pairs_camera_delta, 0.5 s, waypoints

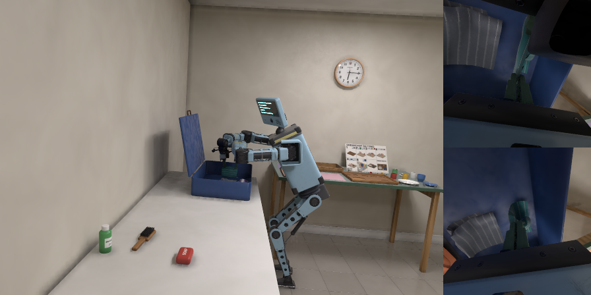R 23 152 2583, 8 92 39, 13 -39 91, 2. L 116 160 2567, -13 90 41, 12 -39 91, 5. Base. Camera 662, 6 -99 -16

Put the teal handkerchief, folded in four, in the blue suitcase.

R: position x=-1 y=+25 z=-14 rotation rx=+0.0 ry=-0.1 rz=+0.1 grip=+3 | L: position x=+0 y=+27 z=-14 rotation rx=+0.0 ry=+0.1 rz=-0.1 grip=+2
